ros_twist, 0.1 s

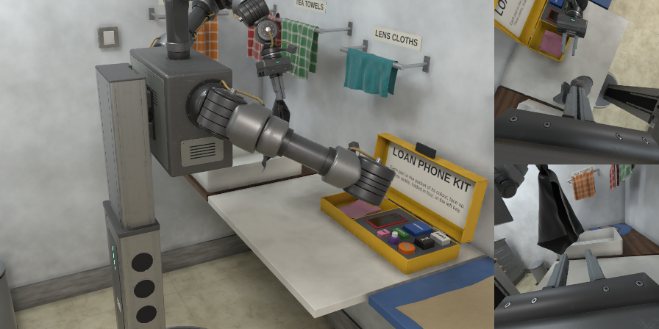R 483 -45 980, -25 97 -3, 97 25 0, 31. L 411 78 1172, 8 -37 -93, -98 -19 0, 2. Base. Camera -403 -1389 1648, 39 83 -39, 90 -43 1

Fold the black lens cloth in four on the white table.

right_twist: {linear: {x: -0.018, y: 0.130, z: -0.015}, angular: {x: 0.03, y: 0.09, z: 0.12}}
right_gripper: {position: 0.030}
left_twist: {linear: {x: 0.000, y: 0.000, z: 0.000}, angular: {x: 0.00, y: 0.00, z: 0.00}}
left_gripper: {position: 0.005}
cmd_vel: {linear: {x: 0.000, y: 0.000}, angular: {z: 0.00}}
